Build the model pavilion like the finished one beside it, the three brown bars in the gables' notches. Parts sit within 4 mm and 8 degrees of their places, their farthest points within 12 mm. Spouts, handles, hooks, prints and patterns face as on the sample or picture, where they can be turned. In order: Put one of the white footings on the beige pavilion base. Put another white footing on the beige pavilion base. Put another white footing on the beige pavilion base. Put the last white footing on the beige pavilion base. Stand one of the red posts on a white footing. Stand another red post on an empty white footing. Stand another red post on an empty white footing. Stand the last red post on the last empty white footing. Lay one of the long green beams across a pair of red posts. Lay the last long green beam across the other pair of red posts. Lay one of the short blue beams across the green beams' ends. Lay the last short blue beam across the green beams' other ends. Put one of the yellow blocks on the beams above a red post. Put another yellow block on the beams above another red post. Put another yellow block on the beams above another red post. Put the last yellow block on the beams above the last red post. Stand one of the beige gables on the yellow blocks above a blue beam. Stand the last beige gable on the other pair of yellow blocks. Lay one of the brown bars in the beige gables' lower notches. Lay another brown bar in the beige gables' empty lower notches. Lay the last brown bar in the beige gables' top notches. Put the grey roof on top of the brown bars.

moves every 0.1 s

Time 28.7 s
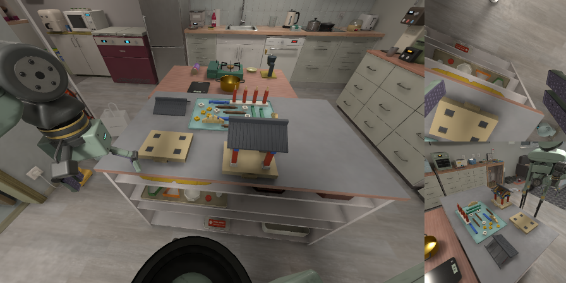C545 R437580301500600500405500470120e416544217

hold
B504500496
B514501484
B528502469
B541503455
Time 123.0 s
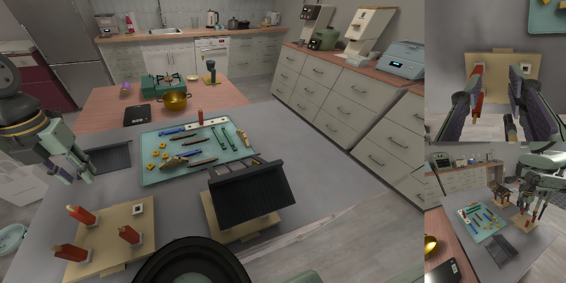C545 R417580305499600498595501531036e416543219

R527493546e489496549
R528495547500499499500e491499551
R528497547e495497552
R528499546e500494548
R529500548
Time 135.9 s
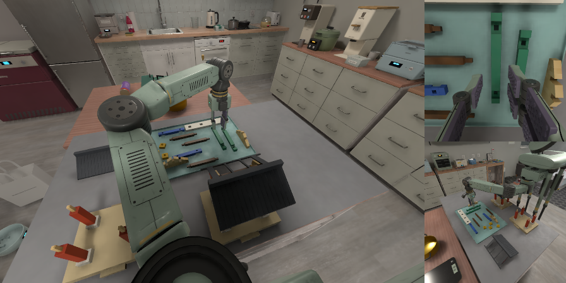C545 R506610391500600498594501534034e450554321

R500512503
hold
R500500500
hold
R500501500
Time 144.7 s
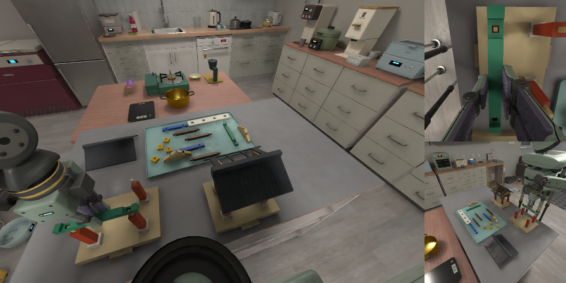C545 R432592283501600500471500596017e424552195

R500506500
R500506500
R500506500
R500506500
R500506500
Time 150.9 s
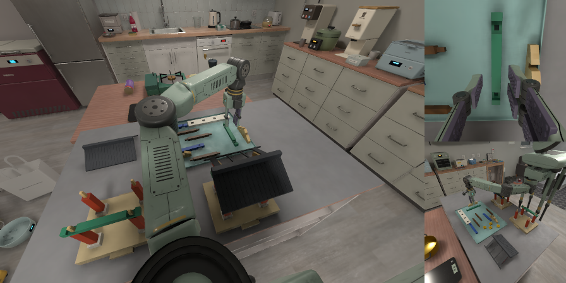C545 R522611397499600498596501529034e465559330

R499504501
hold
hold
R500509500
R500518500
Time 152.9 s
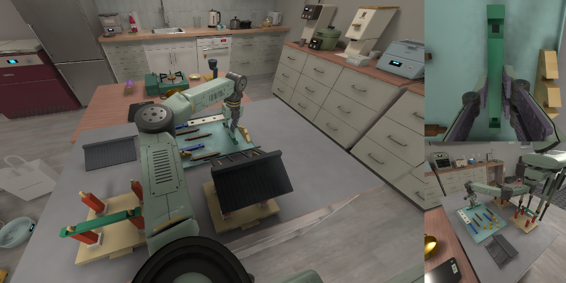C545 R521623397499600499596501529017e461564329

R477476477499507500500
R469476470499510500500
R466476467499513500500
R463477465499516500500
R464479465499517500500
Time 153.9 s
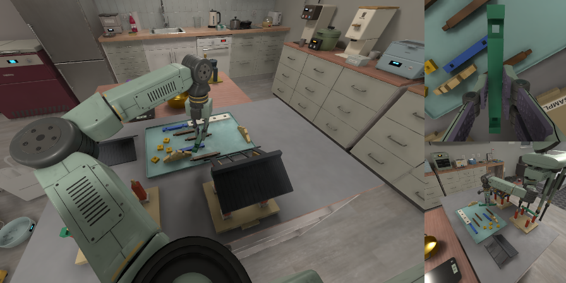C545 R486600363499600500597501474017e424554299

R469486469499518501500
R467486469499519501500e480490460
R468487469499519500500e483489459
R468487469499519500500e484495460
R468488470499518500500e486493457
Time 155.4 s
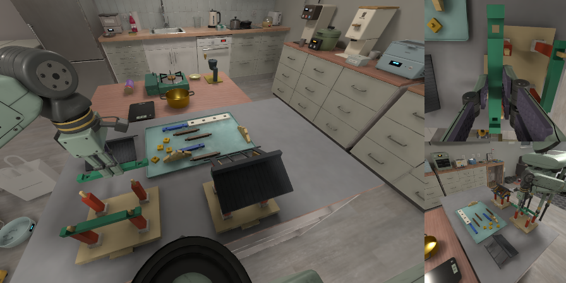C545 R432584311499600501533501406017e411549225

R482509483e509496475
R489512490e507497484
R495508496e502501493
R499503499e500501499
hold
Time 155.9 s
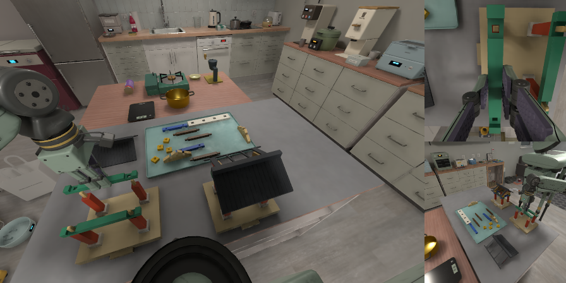C545 R425588304499600501529501404017e414549217

hold
hold
R500502500
R500504500499500500500
R500505500
R500505500
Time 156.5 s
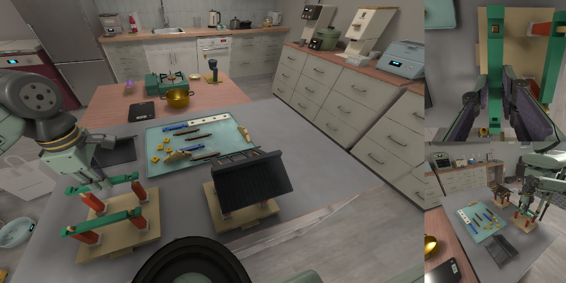C545 R425589304499600500529500404017e414549217

R500505500
R500505500
R500505500
R500506500
R500505500
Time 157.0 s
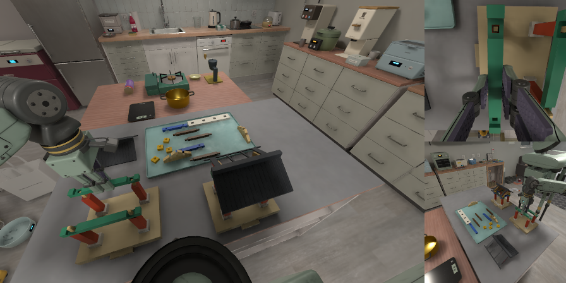C545 R425592304498600500529500404017e413550217

R500505500
R500506500
R500506500
R501506500
R501506500
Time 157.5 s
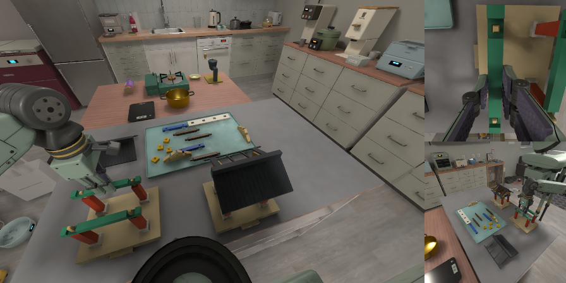C545 R425595304499600500530500404017e413552217

R500506500
R500506500
R500506500
R500506500
R500506500
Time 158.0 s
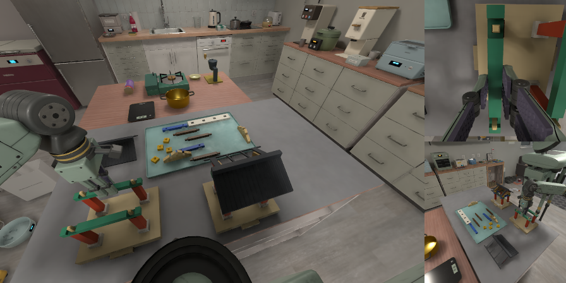C545 R425598304499600500530500404017e413553216

R500507500
R500510500
R500500500
hold
hold
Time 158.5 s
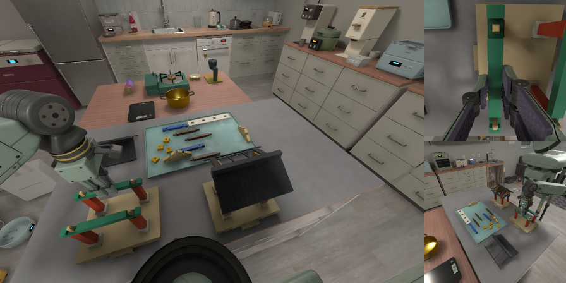C545 R425597304499600500530500404017e413553216

hold
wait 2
R500503500
R500505500
hold
hold
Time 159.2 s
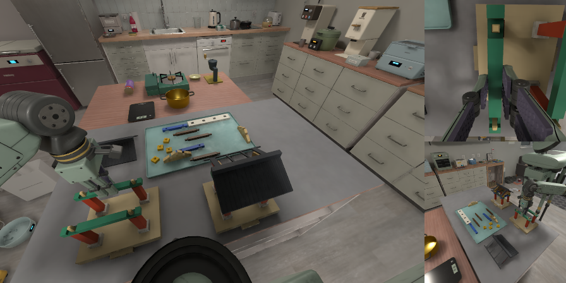C545 R425598304499600500530501404017e412553216

R500503500499501500510
R500500500499501500512
R500499500
hold
hold
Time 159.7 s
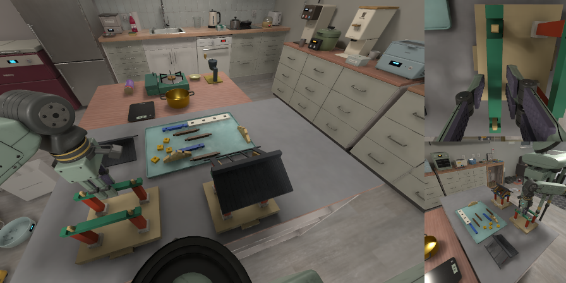C545 R425597304499600500529500404029e412553217

R500498500
R500488500
R501478501500499500500
R506473508500494500500
R511474515500489500500
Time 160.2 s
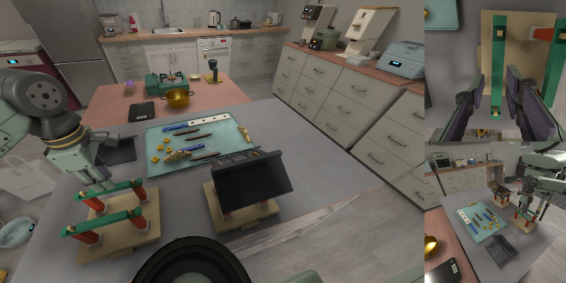C545 R427588306499600500535500406029e413549219

R514483519500484500500
R514493519500480500505e500487521
R513498518500478500500e494500524
R513500518500477500500e494501522
R513502517500477500500e496499520
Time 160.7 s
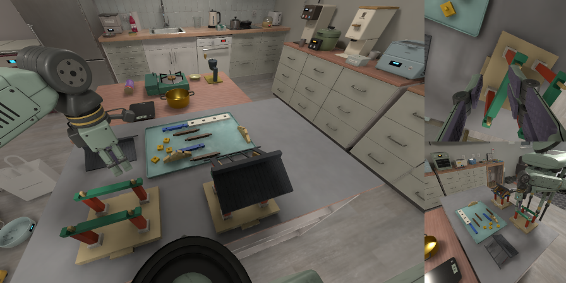C545 R435585316499600499568500426034e413543231

R512502516500478500500e495503519
R511503515501478500500e498500517
R511503515501478500500
R511503514500478500500e502492514
R510503514500478500500e498501517
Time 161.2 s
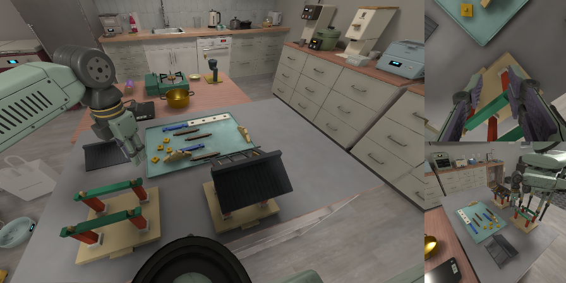C545 R441586325499600498592500460034e412541240

R510504514501478499500e498503516
R510504514501478499500e501497514
R510504513500478500500e499502517
R510504513500478500500e499503517
R510505514500478500500e500502516
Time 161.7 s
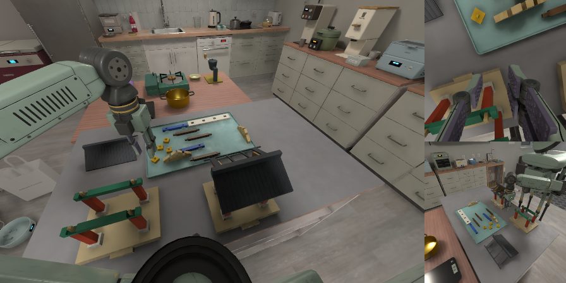C545 R446589332500600499600500501034e412541250

R510504513500479500500e499505518
R510505513500478500500e499504516
R509505513501478500500e502498513
R510504513501478500500e500504515
R510504513500478500500e500506517
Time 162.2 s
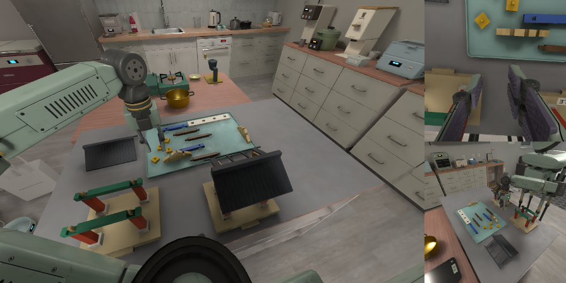C545 R452591339501600499591500542034e412543259

R510506513500478500500e503499515
R510506513500478500500e502502515
R510505513500478500500e500508517
R509506514500477500500e502504516
R510506514501478500500
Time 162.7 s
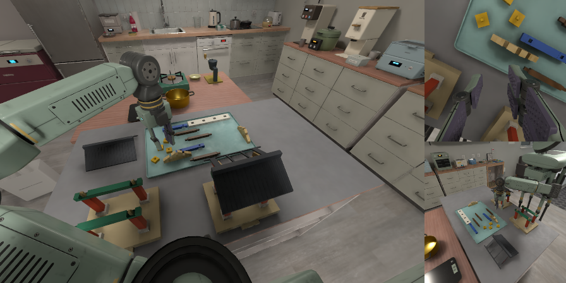C545 R457594347501600499566500575034e413545268

R511505513501478500500e504501515
R510505513500478500500e502509518
R510506514500478500500e504505517
R511507515500478500500
R511507515501478500500e505502516
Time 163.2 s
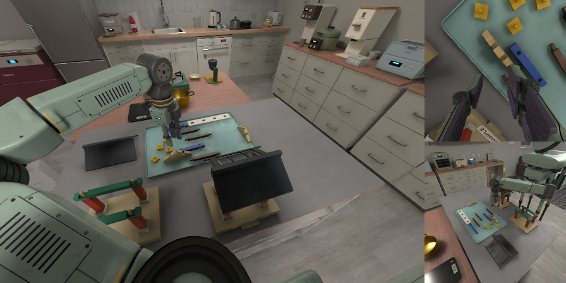C545 R463598354501600500529500596034e416545277

R511507515501478500500e503510518
R511508515500478500500e505507518
R512509516500478500500
R513509517500478500500
R513510518500478500500
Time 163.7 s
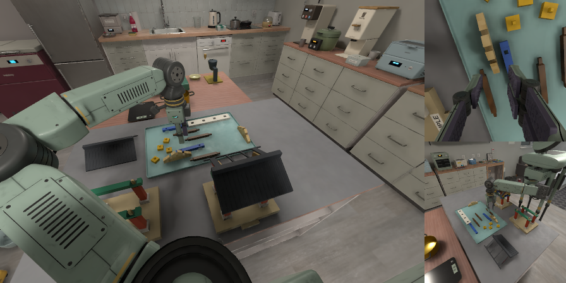C545 R468602362501600500492500600034e419547286

R515513519501478500500
R515516520501483500500
R514520519500487500500
R510521514500493500500
R505518506
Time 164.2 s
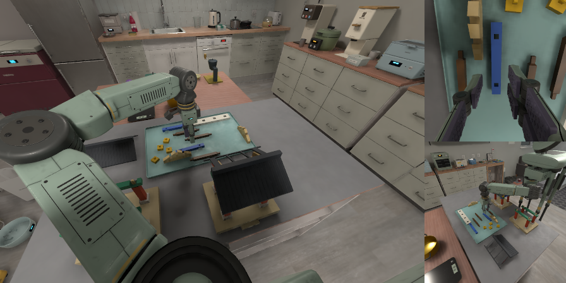C545 R476611372500600500464500593034e425548297

R502510502
hold
hold
hold
R500509500
R500518500
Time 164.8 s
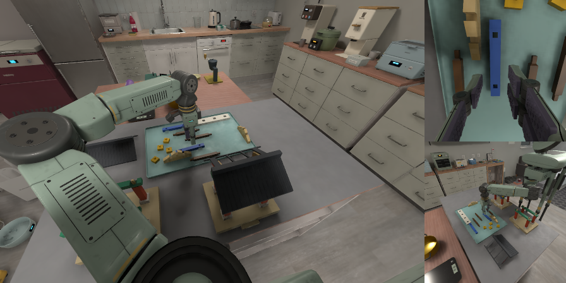C545 R476615373500600501464500593034e425550298

R500524500
R500524500
R500520500
R500514500500500500475
R500509500
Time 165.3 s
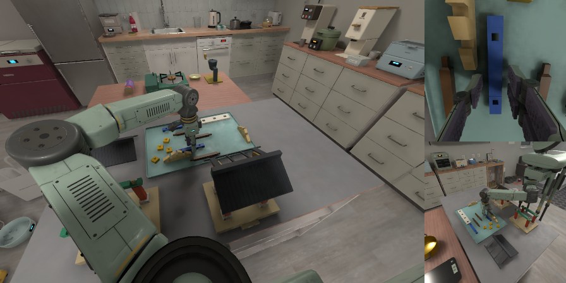C545 R476626373500600500464500593034e424555299

R500504500
hold
hold
R500500500
hold
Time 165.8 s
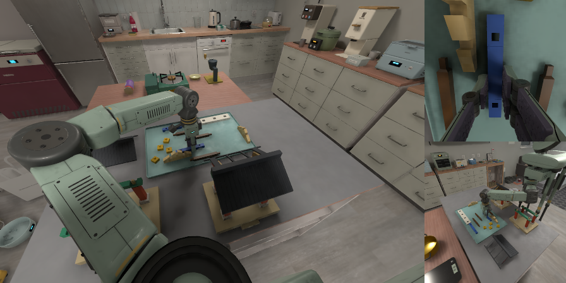C545 R476627373500600500464500593018e424555299

R500498500
R500489500e499498498
R499478498e499493495
R496468494500501500500e498486490
R493461490500502500500e496483485
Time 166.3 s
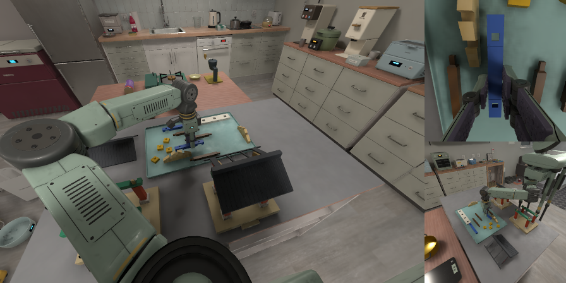C545 R475619371501600501465499594017e424552297

R487458482500506500500
R482461475500511500500
R477465469500514500500
R476471467499516500500
R477476468499518500500
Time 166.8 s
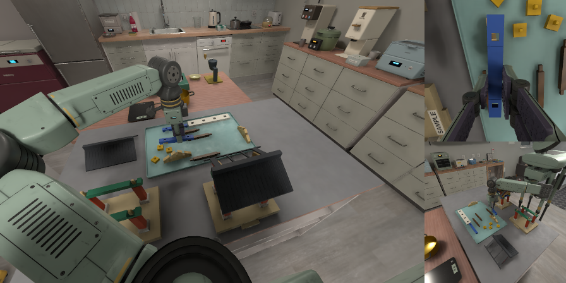C545 R465599358501600502485498599017e417544280

R478481469499518500500
R478484470499518500500
R479487471499518500500
R479488472499519500500
R480490472499519500500e491511474
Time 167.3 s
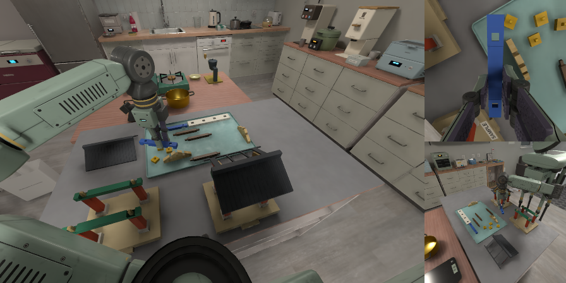C545 R454590341501600501519499598017e411546263

R481492473499518500500e491513475
R481492474500517500500e494509475
R481493474500518500500e498498469
R481494473499518501500e500496468
R481494474499518501500e501498470
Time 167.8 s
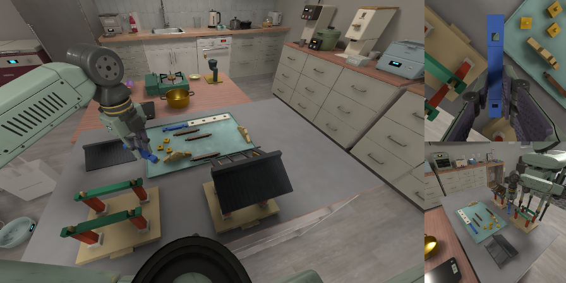C545 R443586327501600500551499586017e408549247

R480495474499518500500e503497467
R481495473500518500500e502502467
R480496472500518500500e504501467
R479497472499517500500e506499467
R479497472499517500500e508498466
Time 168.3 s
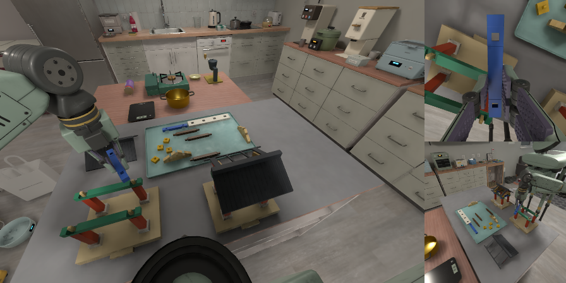C545 R433583312501600500576499564017e410549228

R478497469500518500500e513494462
R478498468500518500500e516493462
R476500467500518501500e513502465
R475502466500517501500e515502465
R478506469499513500500e517499468
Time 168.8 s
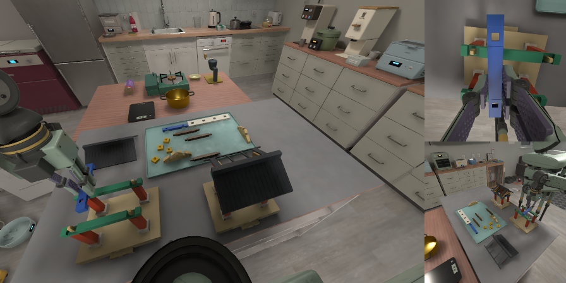C545 R421583296501600500592499538017e418549208

R481509473499508500500e518495473
R488513484e511499483
R493514491500501500500e505504490
R497510496
hold
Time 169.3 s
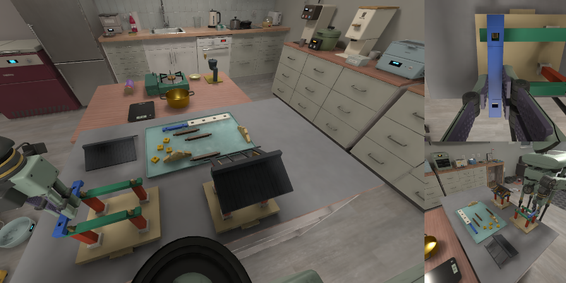C545 R414589286501600499596499529017e423549199

hold
R501500501
R501502501
R500504500500500501500
R500505500
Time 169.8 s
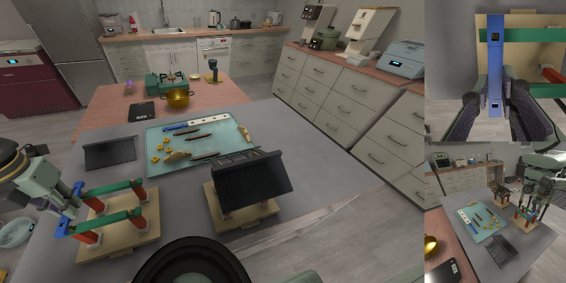C545 R414590286500600499596500529017e423549199

R500505500
R500505500
R500505500
R500505500
R500505500
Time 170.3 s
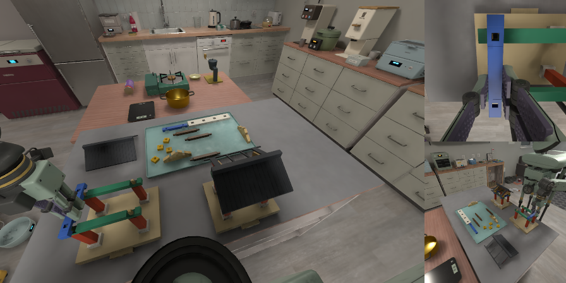C545 R414593286500600499596500529017e423550198

R500505500
R500505500
R500505500
R500506500
R500506500
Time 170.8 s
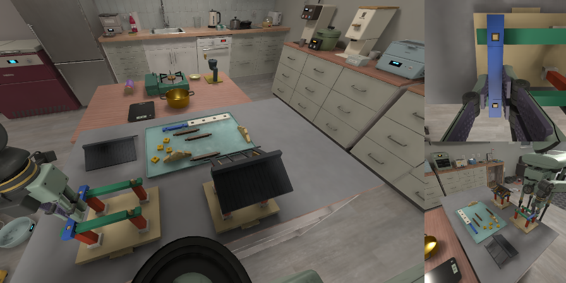C545 R414595286500600499596500529017e422552198

R500506500
R500506500
R500506500
R500505500
R500506500
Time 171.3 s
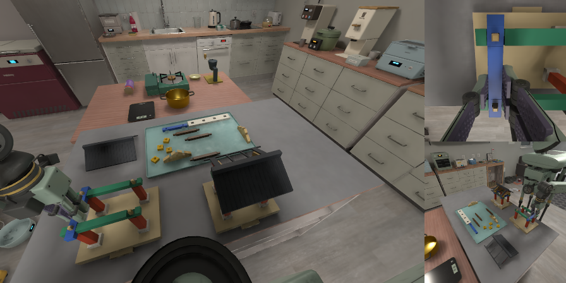C545 R414597286500600500596500529017e422553198

R500508500
R500510500
R500512500
R500501500
hold
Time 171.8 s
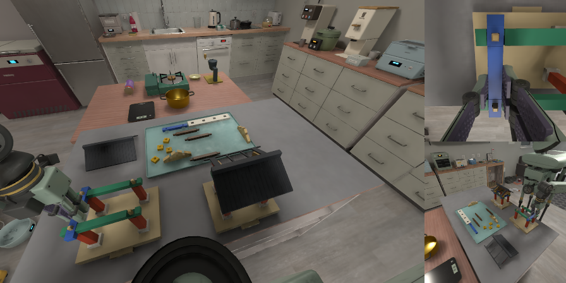C545 R414597286500600499596500529017e422553198

hold
R500501500
hold
hold
R500503500
R500505500
R500506500
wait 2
R500503500500500500510
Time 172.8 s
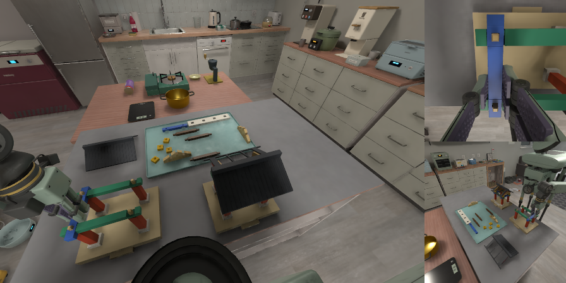C545 R414597286500600500596500529017e422553198

R500500500500500500512
hold
hold
R500499500
R500498500
